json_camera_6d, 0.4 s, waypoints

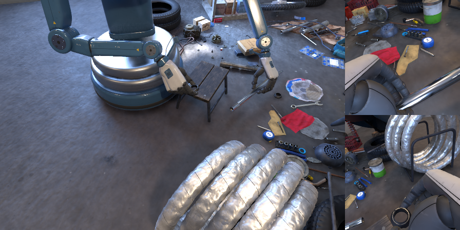R 109 -136 1070, 67 31 67, 16 83 -54, 21, tips 21 38 176, 22 96 177, 9 64 89, -15 61 79, -31 60 72. L 529 -162 1319, -26 71 65, -62 -64 45, 23, tips 22 -43 176, 30 -88 178, 6 -87 178, -17 -86 172, -39 -84 155. Camera 1002, -3 -64 -77
{"right": {"position": [0.109, -0.136, 1.070], "rotation": [0.722, -0.471, -0.507, 0.159, 0.826, -0.541], "gripper": 0.021, "thumb": [0.021, 0.038, 0.176], "index": [0.022, 0.096, 0.177], "middle": [0.009, 0.064, 0.089], "ring": [-0.015, 0.061, 0.079], "little": [-0.031, 0.060, 0.072]}, "left": {"position": [0.529, -0.162, 1.319], "rotation": [-0.735, 0.290, -0.613, -0.624, -0.641, 0.447], "gripper": 0.023, "thumb": [0.022, -0.043, 0.176], "index": [0.030, -0.088, 0.178], "middle": [0.006, -0.087, 0.178], "ring": [-0.017, -0.086, 0.172], "little": [-0.039, -0.084, 0.155]}}

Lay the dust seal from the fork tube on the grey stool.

{"right": {"position": [0.170, -0.168, 1.104], "rotation": [0.761, -0.574, -0.301, 0.299, 0.723, -0.623], "gripper": 0.006, "thumb": [0.022, 0.054, 0.171], "index": [0.024, 0.080, 0.173], "middle": [0.009, 0.064, 0.089], "ring": [-0.015, 0.062, 0.079], "little": [-0.030, 0.059, 0.072]}, "left": {"position": [0.563, -0.189, 1.348], "rotation": [-0.784, 0.252, -0.567, -0.572, -0.648, 0.503], "gripper": 0.008, "thumb": [0.024, -0.069, 0.168], "index": [0.029, -0.073, 0.173], "middle": [0.006, -0.080, 0.175], "ring": [-0.017, -0.083, 0.171], "little": [-0.039, -0.084, 0.155]}}
